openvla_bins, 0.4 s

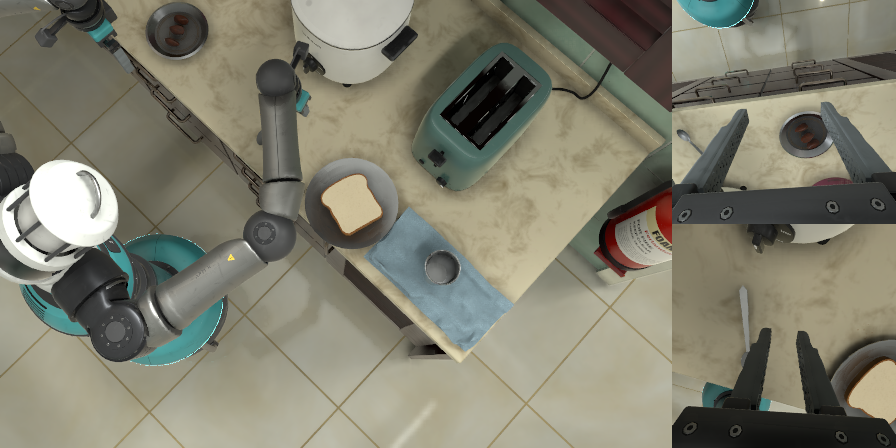R -81 -242 1370, 10 4 99, 87 48 -10, 28. L -435 -337 1290, -1 20 98, -69 -71 14, 80. Camera 2188, 1 -20 -98

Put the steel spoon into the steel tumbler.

104 95 160 129 127 116 88 128 128 128 128 128 128 255
